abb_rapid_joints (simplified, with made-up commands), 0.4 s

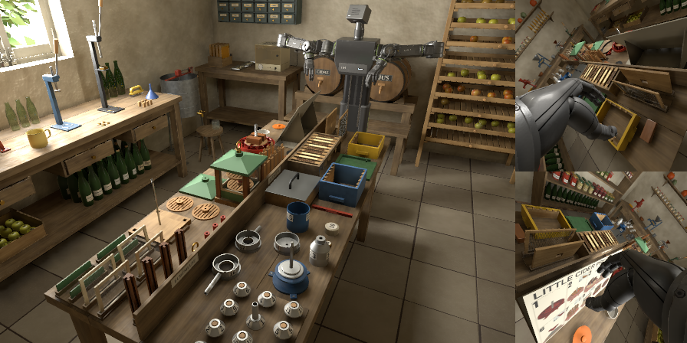R joints 118 69 -110 134 77 -60 45, 438 -188 354, 0 0 -100, 91 42 0, 47, tips 13 9 105, 20 69 105, 5 69 105, -8 34 55, -18 33 50. L joints 118 70 -110 133 77 -60 44, 438 193 354, 0 0 -100, -90 43 0, 48, tips 13 -9 104, 20 -70 106, 5 -69 105, -8 -34 55, -17 -33 50. Torso joints 838. Base. Camera 2617 568 907, -78 -41 -47, -46 89 -2
T_ROB_R: MoveAbsJ [118.4,69.2,-109.6,133.6,77.0,-60.0,44.8], v10, fine, tool0;
T_ROB_R: g_MoveTo 47.2;
T_ROB_R: Set_thumb [12.8,9.4,104.5];
T_ROB_R: Set_index [19.6,69.3,105.1];
T_ROB_R: Set_middle [5.3,69.2,105.2];
T_ROB_R: Set_ring [-7.9,34.0,55.1];
T_ROB_R: Set_little [-18.2,32.8,49.8];
T_ROB_L: MoveAbsJ [118.4,69.6,-109.6,133.4,77.4,-60.1,43.7], v10, fine, tool0;
T_ROB_L: g_MoveTo 48.2;
T_ROB_L: Set_thumb [13.0,-8.6,104.5];
T_ROB_L: Set_index [19.6,-69.6,105.6];
T_ROB_L: Set_middle [5.4,-69.2,105.3];
T_ROB_L: Set_ring [-8.1,-33.9,55.3];
T_ROB_L: Set_little [-17.5,-33.1,50.1];
Set_torso [837.9];
Set_base [0.0,0.0,0.0];

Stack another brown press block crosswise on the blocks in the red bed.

T_ROB_R: MoveAbsJ [118.4,69.4,-109.7,133.6,77.0,-60.0,44.6], v300, fine, tool0;
T_ROB_R: g_MoveTo 47.4;
T_ROB_R: Set_thumb [12.8,9.7,104.5];
T_ROB_R: Set_index [19.7,70.0,105.4];
T_ROB_R: Set_middle [5.4,69.6,105.2];
T_ROB_R: Set_ring [-8.0,34.1,55.1];
T_ROB_R: Set_little [-18.0,32.9,49.6];
T_ROB_L: MoveAbsJ [118.4,69.4,-109.5,133.4,77.4,-60.1,43.9], v300, fine, tool0;
T_ROB_L: g_MoveTo 48.4;
T_ROB_L: Set_thumb [13.1,-8.5,104.5];
T_ROB_L: Set_index [19.5,-69.8,105.6];
T_ROB_L: Set_middle [5.4,-69.4,105.3];
T_ROB_L: Set_little [-17.3,-33.1,50.3];
Set_base [0.0,99.9,0.0];
